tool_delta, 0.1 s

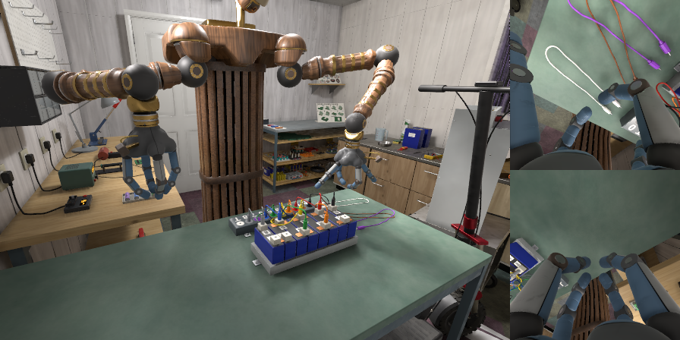R -274 280 631, 0 100 0, -61 0 79, 30, tips 0 -25 179, 25 0 179, 0 25 179, -24 0 179. L 413 429 1023, 0 100 0, 28 0 -96, 24, tips 0 22 163, 145 0 158, 0 -22 163, -146 0 157. Base. Camera 529, 0 33 94, 100 -1 0

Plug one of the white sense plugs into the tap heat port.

R500500500500500500501t500500500i500500500m500500501r500500500 L500499514500500500499t500500500i501500499m500500500r500500500 B500500500
